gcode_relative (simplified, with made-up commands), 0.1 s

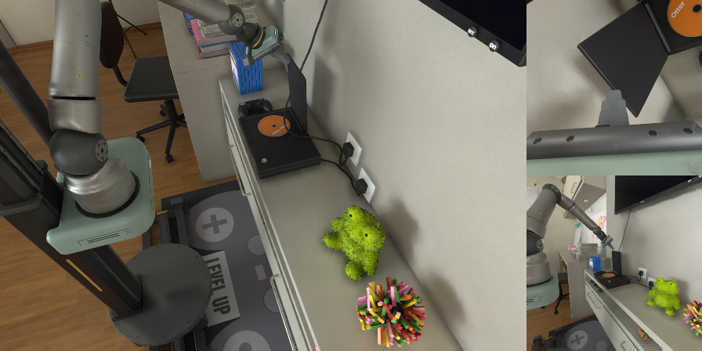R 624 280 296, 72 4 -69, -61 51 -61, 0. Base. Camera 319 -626 854, 15 63 -76, 96 -27 -4

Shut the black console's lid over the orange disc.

G91 G1 X17.3 Y0.0 Z-0.1 A2.0 B0.7 C-2.7 S0.1
